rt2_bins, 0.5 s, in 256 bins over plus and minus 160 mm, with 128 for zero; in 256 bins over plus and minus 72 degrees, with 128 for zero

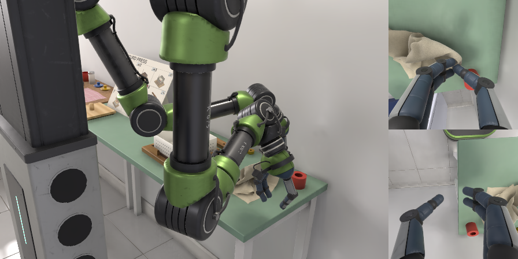R 403 -176 86, 10 3 -99, -5 100 3, 36, tips 0 -27 145, 12 26 147, -12 26 146. L 594 -16 78, 0 0 -100, 95 -30 0, 0, tips 0 8 145, 12 -4 147, -12 -4 147. Base. Camera -291 -654 631, 60 70 -39, 77 -64 1

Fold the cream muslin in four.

0 126 149 128 171 118 49 183 128 128 128 128 128 128 128 128 128 128 128 128 128 128 128 255 128 128 128 128 128 128 128 128 128 128 128 128
